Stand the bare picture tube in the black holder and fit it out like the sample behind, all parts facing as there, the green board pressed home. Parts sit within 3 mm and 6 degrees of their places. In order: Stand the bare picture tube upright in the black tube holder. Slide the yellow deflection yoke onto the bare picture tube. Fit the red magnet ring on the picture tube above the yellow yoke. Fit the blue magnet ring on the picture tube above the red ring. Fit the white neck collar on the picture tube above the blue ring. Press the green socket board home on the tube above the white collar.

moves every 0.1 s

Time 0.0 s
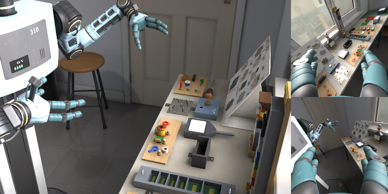C530 R440615451545521587584525451112t519434631i519566631m481566631r481434631e353646418 L505625591551536422415535461112t519566631i519434631m481434631r481566631e415644612

R499500500 L499499500
B500502500
B501507500
B502515501
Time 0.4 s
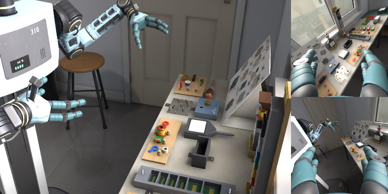C530 R441615452545520587584525451112t519434631i519566631m481566631r481434631e354646419 L505625592551536422415536461112t519566631i519434631m481434631r481566631e416644613

B504523501
B505530501
B505537502
B506543502
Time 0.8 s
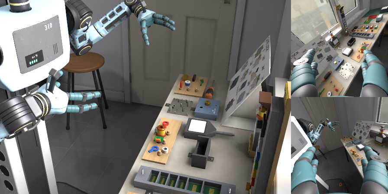C530 R450615464544520587584525452112t519434631i519566631m481566631r481434631e363646429 L515625604551536422415536461112t519566631i519434631m481434631r481566631e423644622

B507549502
B508554503
B508558503
B509561503
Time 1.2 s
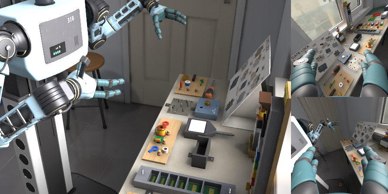C530 R466615483544520588584525452112t519434631i519566631m481566631r481434631e378646446 L530625624552536422415535460112t519566631i519434631m481434631r481566631e438644641

B509564503
B510566503
B510567503
B510567503
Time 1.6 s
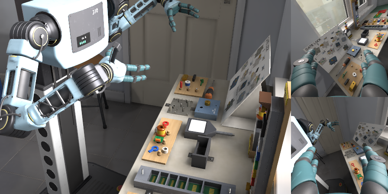C530 R486615506543521588585525453112t519434631i519566631m481566631r481434631e397646468 L547625648552536423416535459112t519566631i519434631m481434631r481566631e455644663

B509566503
B509565503
B509562503
B509559503
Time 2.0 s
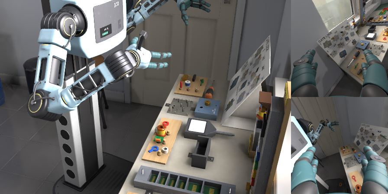C530 R504615529542521588585525454112t519434631i519566631m481566631r481434631e416646490 L564625671553536423416535458112t519566631i519434631m481434631r481566631e472644686

B508555503
B508550502
L498499499 B507544502
B506538502
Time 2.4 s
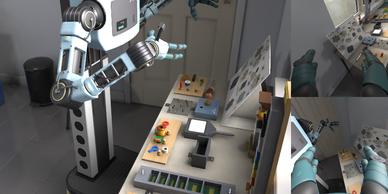C530 R518615546541521589585525454112t519434631i519566631m481566631r481434631e431646508 L577625689554536424416535458112t519566631i519434631m481434631r481566631e485644703

B504532502
B503525501
B502518501
B502510500
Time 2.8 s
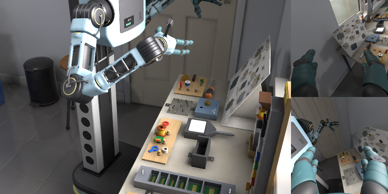C530 R524615555541521589586525455112t519434631i519566631m481566631r481434631e438646517 L583625697554536424417535458112t519566631i519434631m481434631r481566631e492644713

hold
hold
hold
hold
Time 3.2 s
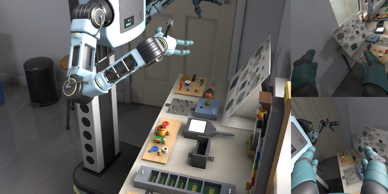C530 R524615554541520589585525455112t519434631i519566631m481566631r481434631e439646517 L583625697554536424417535458112t519566631i519434631m481434631r481566631e492644713

hold
hold
hold
hold
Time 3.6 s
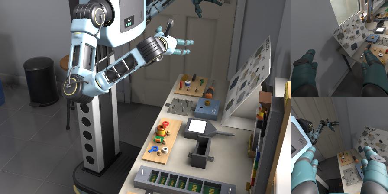C530 R524615554541521589585525455112t519434631i519566631m481566631r481434631e439646517 L583625697554536424417535458112t519566631i519434631m481434631r481566631e492644713

R503501498499501499500t500502501i500496501m500496501r500504501
R508502496497503497500t500512504i500482505m500482505r500518505
R518504492495507494500t500505502i500492503m500492503r500508503
R527506488492510492500t500514503i500478504m500478504r500522504
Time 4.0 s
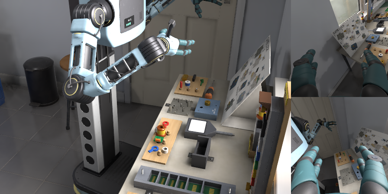C530 R528616552546522586584519450097t519441634i519555635m481555635r481445635e440646517 L583625697554536424417535458112t519566631i519434631m481434631r481566631e492644713

R535509485490512490500t500495498i500507497m500507497r500493497
R541510482488514488500t500502500i500495500m500495500r500505500
R544511481487516487500t500491497i500513496m500513496r500487496
R545511481487517487500t500503500i500495500m500495500r500505500
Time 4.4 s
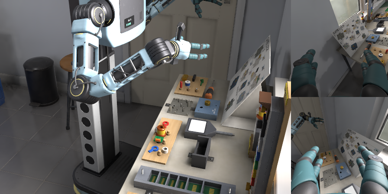C530 R543619546562526574576500435099t519440633i519555634m481555634r481445634e444646517 L583625697554536424417535458112t519566631i519434631m481434631r481566631e492644713

R543510481486516487500t500495498i500510497m500510497r500490497
R540508481486515486500i500507498m500507498r500493498
R537506482484514486500
R533504482483513486500
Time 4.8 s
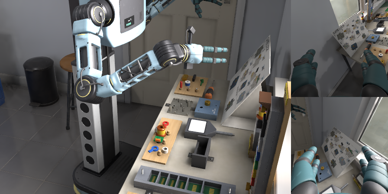C530 R558622539578526557563477426109t519437632i519562632m481562632r481438632e449647518 L583625697554536424417535458112t519566631i519434631m481434631r481566631e492644713

R531502482482511487500
R528501483482511487500
R528501483482510487500
R527501483481510487500
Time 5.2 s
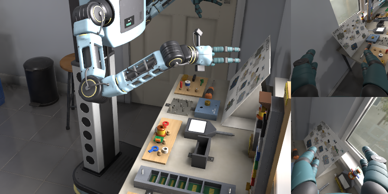C530 R568623533588524542548452426110t519437631i519563632m481563632r481437632e453647519 L583625697554536424417535458112t519566631i519434631m481434631r481566631e492644713

R527500483481510488500
R526500484481510488500
R523498487481509487500
R521496489480508487500
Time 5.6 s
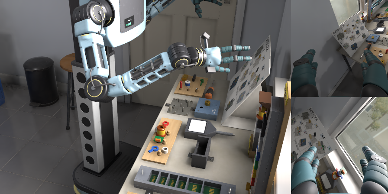C530 R578623527594519527532431436110t519437631i519563632m481563632r481437632e458647520 L583625697554536424417535458112t519566631i519434631m481434631r481566631e492644713

R518494492479507488500
R516491494479506488500
R514491496479505488500
R514490496479504488500
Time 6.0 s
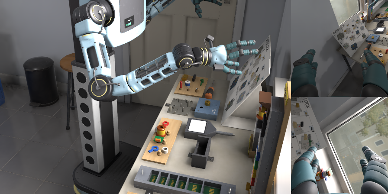C530 R584620525598511517518413454110t519437631i519563632m481563632r481437632e461647521 L583625697554536424417535458112t519566631i519434631m481434631r481566631e492644713

R514490496479504489500
R514490497479504489500
R513491497480504489500
R513490498480504488500
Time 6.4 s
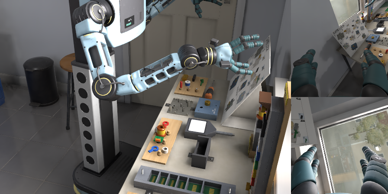C530 R589617524599501511504403477110t519437631i519563632m481563632r481437632e464646521 L583625697554536424417535458112t519566631i519434631m481434631r481566631e492644713

R511491501479503488500
R509490504479503489500
R507490508479502489500
R506490511479501489500
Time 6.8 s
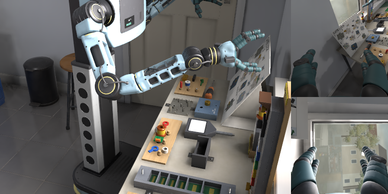C530 R593613526599490509490401503110t519437631i519563632m481563632r481437632e466645521 L583625697554536424417535458112t519566631i519434631m481434631r481566631e492644713

R505491513478500489500
R504491513478500489500
R504490514479499490500
R505490514479499490500
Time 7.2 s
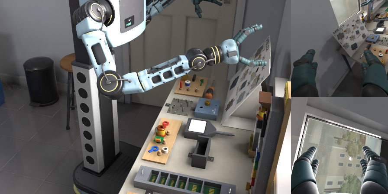C530 R595610530597481513478407529110t519437631i519563632m481563632r481437632e468642518 L583625697554536424417535458112t519566631i519434631m481434631r481566631e492644713

R505490514479499490500
R504491514478500489500
R503492515478499489500
R502493516478499489500
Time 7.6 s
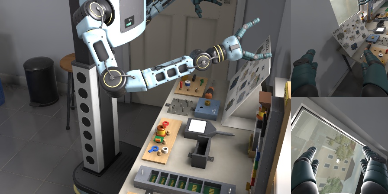C530 R597607536594473520466421552110t519437631i519563632m481563632r481437632e471638516 L583625697554536424417535458112t519566631i519434631m481434631r481566631e492644713

R501496518479498490500
R499499520479497490500
R498501522479496490500
R497502523478495490500
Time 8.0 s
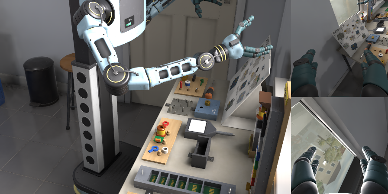C530 R598606543590468530456442568110t519437631i519563632m481563632r481437632e473634513 L583625697554536424417535458112t519566631i519434631m481434631r481566631e492644713

R497503524478495490500
R496504524478495490500
R496504524479495490500
R496503524479495490500
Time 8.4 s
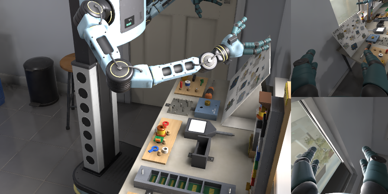C530 R597608552584467544446467578110t519437631i519563632m481563632r481437632e476630512 L583625697554536424417535458112t519566631i519434631m481434631r481566631e492644713

R497503524479495490500
R497504524478495490500
R496506523478494490500
R495509522479494491500
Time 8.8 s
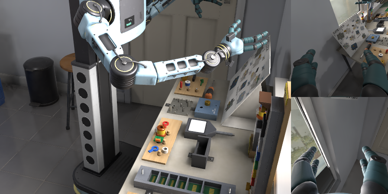C530 R596610561577471557439495579110t519437631i519563632m481563632r481437632e479626511 L583625697554536424417535458112t519566631i519434631m481434631r481566631e492644713

R493513520479493491500
R491517518479492491500
R490520517479491492500
R490522516479491492500
